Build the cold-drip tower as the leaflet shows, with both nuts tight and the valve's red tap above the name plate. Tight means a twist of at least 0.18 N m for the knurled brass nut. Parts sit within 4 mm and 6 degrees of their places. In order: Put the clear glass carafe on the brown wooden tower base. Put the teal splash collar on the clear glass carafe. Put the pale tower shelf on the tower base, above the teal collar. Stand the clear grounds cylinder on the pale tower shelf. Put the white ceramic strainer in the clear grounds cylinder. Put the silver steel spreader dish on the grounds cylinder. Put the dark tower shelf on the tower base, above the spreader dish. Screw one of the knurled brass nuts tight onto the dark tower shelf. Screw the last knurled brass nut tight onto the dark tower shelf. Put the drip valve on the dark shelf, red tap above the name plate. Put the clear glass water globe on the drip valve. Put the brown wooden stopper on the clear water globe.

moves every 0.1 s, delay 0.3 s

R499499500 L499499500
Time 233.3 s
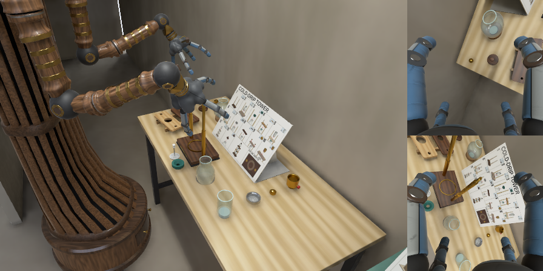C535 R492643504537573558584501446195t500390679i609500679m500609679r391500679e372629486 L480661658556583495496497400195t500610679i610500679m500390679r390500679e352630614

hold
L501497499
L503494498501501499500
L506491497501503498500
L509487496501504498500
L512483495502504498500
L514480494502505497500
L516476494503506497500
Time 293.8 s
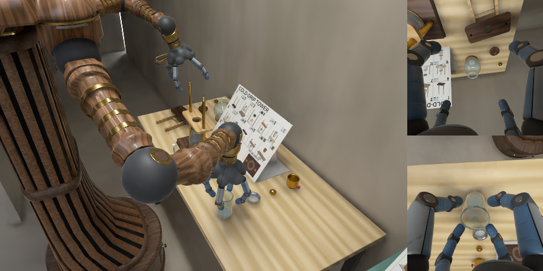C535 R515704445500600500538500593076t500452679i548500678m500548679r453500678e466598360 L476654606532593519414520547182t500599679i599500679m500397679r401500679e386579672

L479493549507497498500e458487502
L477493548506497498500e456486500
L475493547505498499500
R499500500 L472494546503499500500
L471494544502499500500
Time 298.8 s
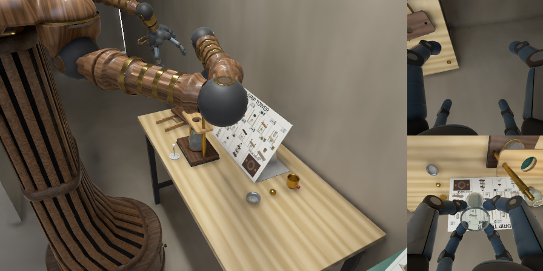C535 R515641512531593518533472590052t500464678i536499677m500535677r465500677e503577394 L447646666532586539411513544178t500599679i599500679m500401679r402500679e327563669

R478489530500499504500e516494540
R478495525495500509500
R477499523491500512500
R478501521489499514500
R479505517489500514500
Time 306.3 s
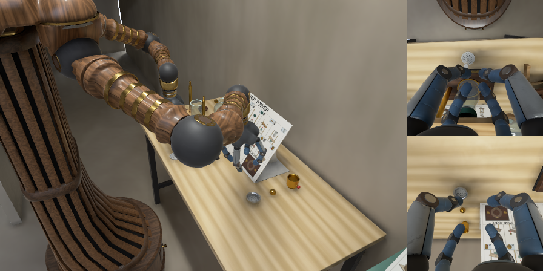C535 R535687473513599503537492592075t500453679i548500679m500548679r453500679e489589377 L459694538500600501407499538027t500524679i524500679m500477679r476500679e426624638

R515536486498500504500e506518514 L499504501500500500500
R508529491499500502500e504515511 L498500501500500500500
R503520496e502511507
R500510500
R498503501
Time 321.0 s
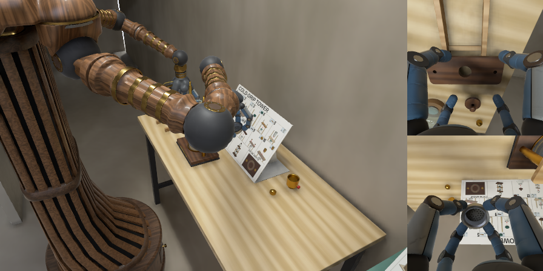C535 R525660499535593513533475591052t500465678i536500678m501536678r464500677e496586386 L466710626500600500401500516132t500576679i576500679m500424679r425500679e378603669

R478464532502499503500
R477468533502499504500e518484535
R474475535500499506500 Le504498500
R470483537497500508500
R467494538494500511500
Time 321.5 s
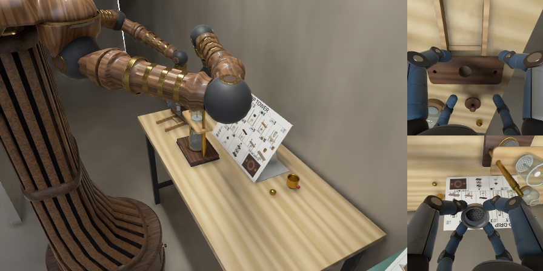C535 R514640516530594517533473590052t500465678i536500678m500536678r464500677e507577401 L466710626500600500401500516132t500576679i576500679m500424679r425500679e378603669

R466506537491500513500 L499501499
R470510533490500513500
R475514526491500512500
R481520517495499508500
R487523510499499504500
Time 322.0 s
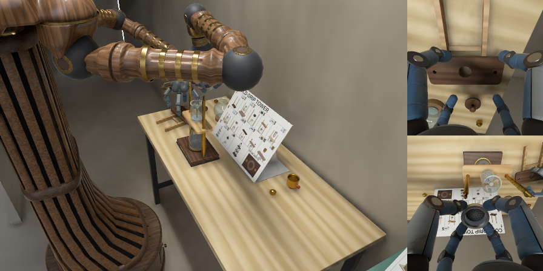C535 R497634537513599509537487592052t500465678i536500678m500536678r464500677e517572431 L466710626500600500401500516132t500576679i576500679m500424679r425500679e378602669

R493520504e500510506
R497514501e500505502
R499506499e499505502
hold
hold
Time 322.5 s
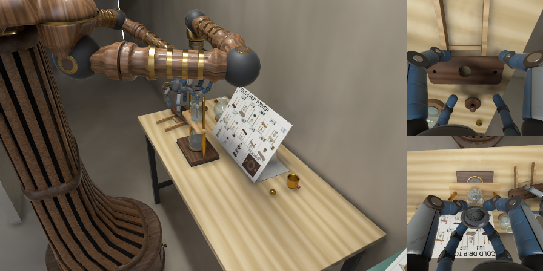C535 R488644546500600500537500593052t500465678i536500678m500536678r464500677e518578447 L466710626500600500401500516132t500576679i576500679m500424679r425500679e378602670

R500500498
R500500498
R499504498501500498500
R499509498502500495500
R499517497503500493500
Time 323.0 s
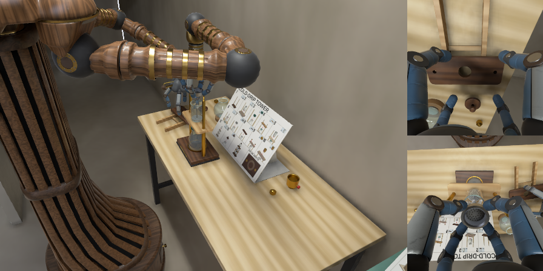C535 R488646546500600500537500593052t500465678i536500678m500536678r464500677e518579447 L466710626500600500401500516132t500576679i576500679m500424679r425500679e378602669

R498522496503500492500
R499518496503500494500
R499511498
R498506498
R497502498e500499502
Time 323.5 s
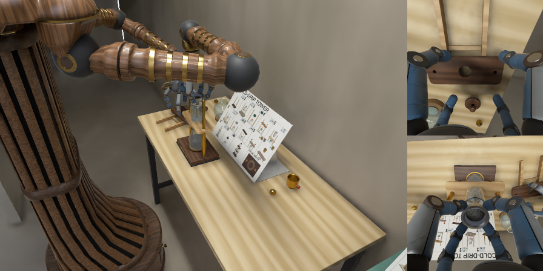C535 R488654546509599504537493593052t500465678i536500678m500536678r464500677e518582446 L466710626500600500401500516132t500576679i576500679m500424679r425500679e378602669

R497500498499500502500
R498499498498500505500
R500500499497500508500
R502502499496500508500
R502503499498500505500
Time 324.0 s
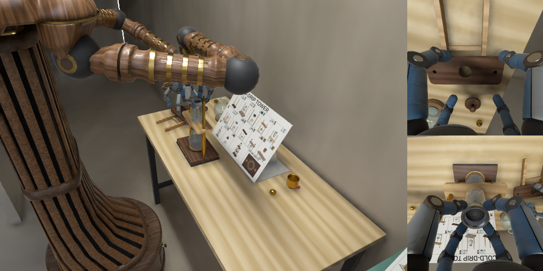C535 R487657545510599504537492593052t500465678i536500678m500536678r464500677e518584445 L466710626500600500401500516132t500576679i576500679m500424679r425500679e378602669

R501503499
R501502499
hold
hold
hold
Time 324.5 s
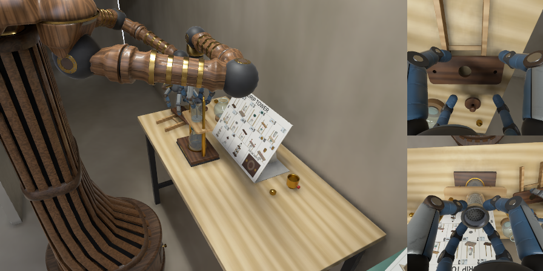C535 R488659545500600500537500593052t500465678i536500678m500536678r464500677e518586445 L466710626500600500401500516132t500576679i576500679m500424679r425500679e378602669

Rt500507497i490500496m500489496r510500496 L500504499
R499500498500501500500t500500501i499500500m500499500r501500500 L500510498
Rt500499500i501500500m500501500r499500500 L500517498
R499499499500500500500t500498500i501500500m500501500r498500500 L500521498500501500500
R499495499t500498499i502500499m500502499 L500519498
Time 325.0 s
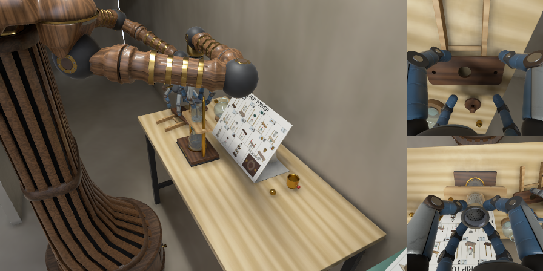C535 R488659545500600500537500593053t500464678i536500678m500537678r464500678e518586445 L466712626500600500401500516132t500576679i576500679m500424679r425500679e378603669

R500487498t500498500i502500500m500502500r498500500 L500512499
R501475496t500493500i507500500m500507500r493500500 L499505499
R502467493500499500500r493500501e502479494
R506470485500496499500i505500501
R511478477501492497500t500498500i503500501
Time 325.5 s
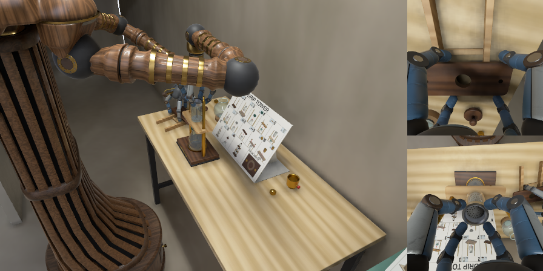C535 R488655545500600500538500593059t500461678i539500678m500539678r461500678e518585445 L466721626500600500401500516132t500576679i576500679m500424679r425500679e379609667

R516487467502488496500 L500499499
R521492458502486495500
R523496454501485495500e489495444
R525499454501484495500e485495444 Le504499499
R527503456501485493500e481500445
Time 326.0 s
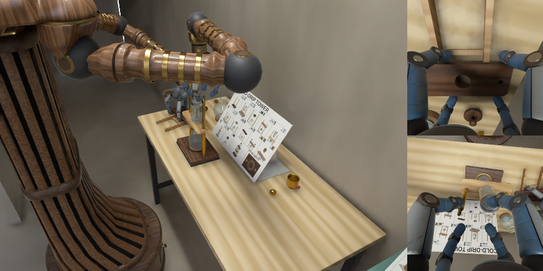C535 R494643533505600503524496597071t500455679i545500679m500545678r455500679e517577434 L466721626500600500401500516132t500576679i576500679m500424679r425500679e379609667

R529508459501486491500e480501450
R529516462500487489500e480503457 Le502504500
R531519466499488487500e480504462
R533522470499489486500e480507466
R532528473500490486500e480511470
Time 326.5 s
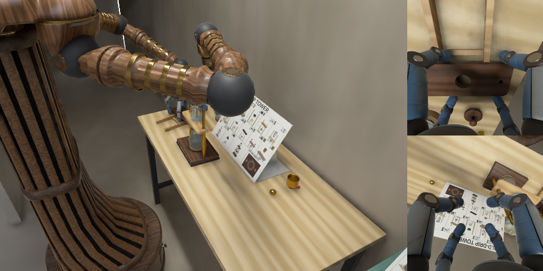C535 R509645510517598508494493600071t500455679i545500679m500545678r455500679e507575403 L466721626500600500401500516132t500576679i576500679m500424679r425500679e380608667

R531530475500491487500
R530530477499491489500
R529528480498489497500
R528528483495487504500
R529530484494486508500
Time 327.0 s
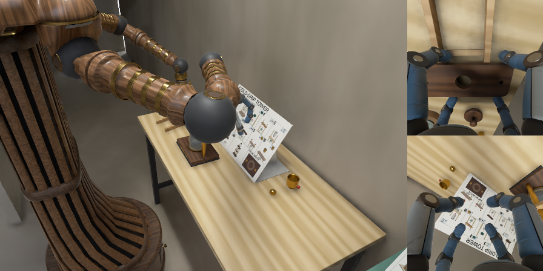C535 R528659494537592513473498596071t500455679i546500679m500545678r455500679e496580384 L466721626500600500401500516132t500576679i576500679m500424679r425500679e380609667

R531533484494486508500
R531536483494486508500
R531536483494485508500e513504518
R531536483494485508500e515507522
R531535484494486508500
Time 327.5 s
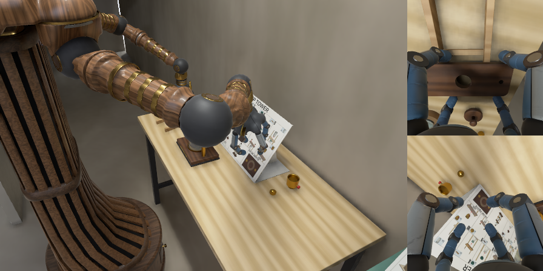C535 R544677485525596512449503586071t500455679i546500679m500545678r455500679e493580381 L466721626500600500401500516132t500576679i576500679m500424679r425500679e380609667

R529533485494487508500
R525531487494488507500
R519526490495489505500
R513523492496491504500
R510526494497495502500e508516521
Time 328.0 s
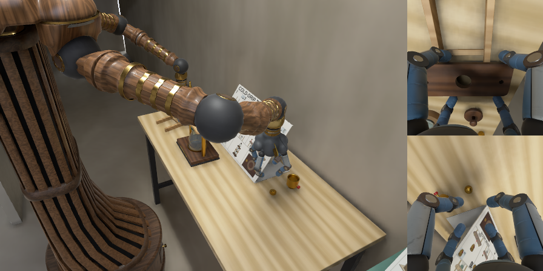C535 R561698476505600505427500569071t500455679i546500679m500545678r455500679e500585392 L466721626500600500401500516132t500576679i576500679m500424679r425500679e380609667

R507530496e505518517
R503525498e502516511
R500515499
R499506499
hold
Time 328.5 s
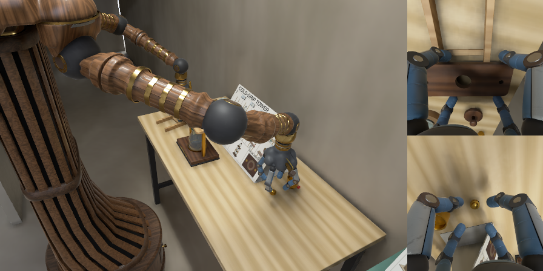C535 R567713472499600500420499560071t500455679i546500679m500545678r455500679e505594402 L466721626500600500401500516132t500576679i576500679m500424679r425500679e379609667

R499499500
hold
hold
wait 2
L500499499
hold
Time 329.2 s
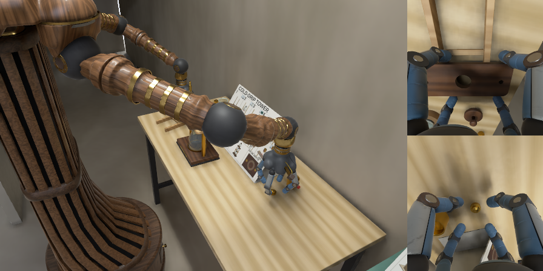C535 R568716472500600500420500560071t500455679i546500679m500545678r455500679e505597403 L466721626500600500401500516132t500576679i576500679m500424679r425500679e379609667

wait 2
Lt500495500i495500500m500506500r505500500
Lt500489500i489500500m500511500r511500500
Lt500488500i488500500m500512500r512500500
Lt500488500i488500500m500512500r512500500
Lt500499499i497500499m501503499r504501499
Lt500495498i491499498m502509498r511502498
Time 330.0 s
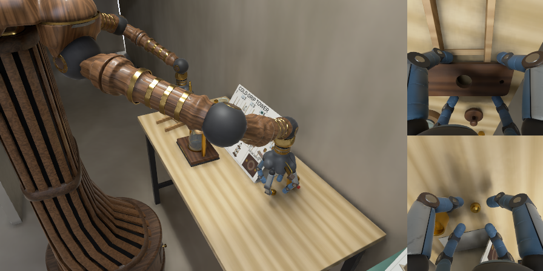C535 R568716472500600500420500560071t500455679i546500679m500545678r455500679e505597403 L466721626500600500401500516119t500569679i570500679m500431679r431500679e380609667

Lt500490498i485498497m502516497r518503497
Lt500489498i484497497r518503497
L499496500
L499491499t500489498i486495498m505513498r514507497
L499481499i487494498
L499468500i487493498m506512498r514509497
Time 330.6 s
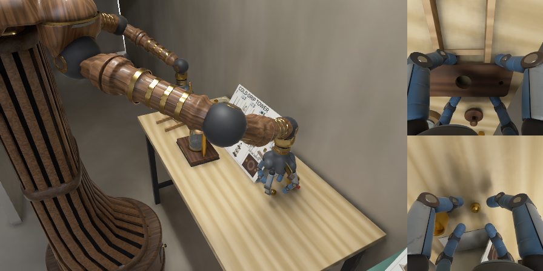C535 R568716472500600500420500560071t500455679i546500679m500545678r455500679e505597403 L466721626500600500401500516110t500566679i564503678m497437678r436497679e380609667

L499457500e500475507
L500451499i487492498m507512498r514510497e502471507
L502448496e503472506
L504448493500501500500i487492498m508512498r514512497e507474504
L507449490500502500500e511473503
